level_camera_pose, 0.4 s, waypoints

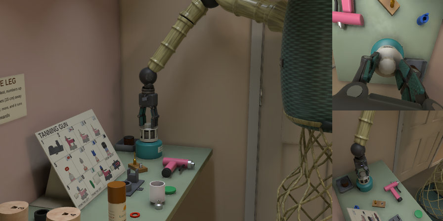R -88 489 2038, 0 100 0, -88 0 48, 54. Camera 658, 0 21 98, 100 0 0
R478622759500600500412500548054

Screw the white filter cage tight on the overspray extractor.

R478622760500600500417500556029
